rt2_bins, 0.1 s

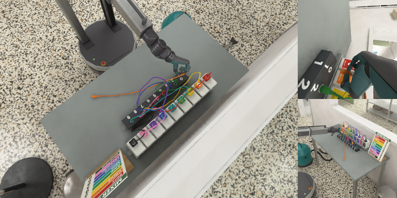R 908 106 95, 76 -21 -61, 27 96 0, 0, tips 18 35 104, 20 59 104, 7 32 69, -8 28 63, -17 31 56. Base. Camera 1078 -308 948, -20 18 -96, 61 79 2

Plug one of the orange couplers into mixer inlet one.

0 129 128 127 128 128 128 254 128 126 129 128 129 130 128 128 128 128 128 128 128 128 128 128 128 128
